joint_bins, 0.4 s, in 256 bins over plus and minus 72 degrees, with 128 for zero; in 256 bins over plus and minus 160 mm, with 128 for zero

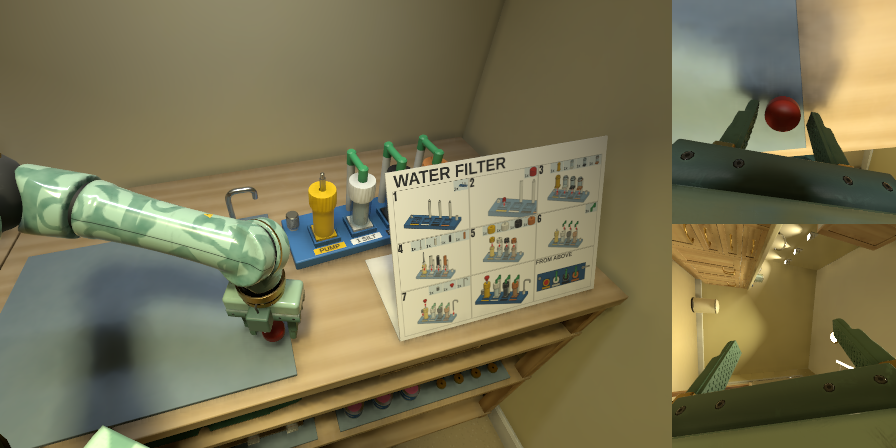R joints 6 22 -120 35 -64 108 -149, -191 -203 744, -79 54 29, 0 -47 88, 110. L joints 80 52 -106 124 92 -87 -64, 346 216 899, 0 1 -100, 24 -97 -1, 58. Torso joints 384. Base. Camera 127 27 1423, 67 23 -71, 33 -94 0

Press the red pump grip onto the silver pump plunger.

128 128 128 128 128 128 128 255 127 128 128 127 127 129 128 134 128 128 128 128
